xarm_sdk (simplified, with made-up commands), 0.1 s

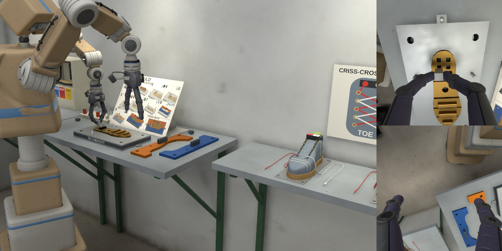R 327 -345 255, 0 0 -100, 0 100 0, 126, tips 0 -74 146, 0 74 147. L 341 213 79, 1 1 -100, 91 41 1, 9, tips 0 12 145, 0 -13 146. Base. Camera -139 -1639 593, 45 85 -28, 88 -47 0
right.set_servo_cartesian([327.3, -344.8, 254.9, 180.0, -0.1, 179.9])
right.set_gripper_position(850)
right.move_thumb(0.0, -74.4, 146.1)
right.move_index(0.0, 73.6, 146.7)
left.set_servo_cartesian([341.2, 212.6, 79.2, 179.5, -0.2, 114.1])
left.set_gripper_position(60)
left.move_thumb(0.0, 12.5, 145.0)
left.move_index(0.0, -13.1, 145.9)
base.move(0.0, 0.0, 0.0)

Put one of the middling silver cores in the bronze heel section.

right.set_servo_cartesian([327.3, -344.6, 255.0, 180.0, -0.1, 179.9])
left.set_servo_cartesian([341.7, 214.8, 79.1, 179.5, -0.1, 114.1])
left.set_gripper_position(0)
left.move_thumb(0.0, -2.5, 137.7)
left.move_index(0.0, 10.6, 134.2)
base.move(-0.1, 0.0, 0.0)
